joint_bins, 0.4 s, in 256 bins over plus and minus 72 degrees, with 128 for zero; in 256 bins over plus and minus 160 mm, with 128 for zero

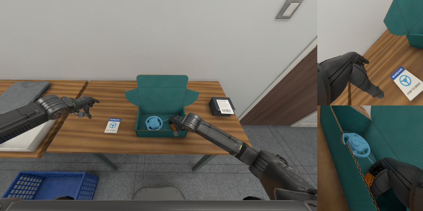R joints 29 37 -57 106 26 -58 29, 476 -89 21, 0 0 -100, 87 50 0, 60, tips 13 2 105, 18 74 105, 4 74 105, -10 75 102, -23 73 92. L joints 44 81 -61 116 50 -39 39, 501 341 163, 14 -3 -99, -98 17 -14, 58, tips 13 9 103, 12 -87 104, 5 -37 63, -8 -34 55, -18 -33 50. Torso joints 773. Base. Head 0 50. Camera 130 1 639, 64 0 -77, 0 -100 0

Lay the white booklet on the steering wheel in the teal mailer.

130 130 129 133 131 122 129 190 127 129 128 128 128 128 128 128 128 128 128 128 128 130 128 129 127 126 125 137 132 113 186 128 128 128 128 128 128 128 128 128 128 128 128 128 128 128 128 128 128 128 128 128
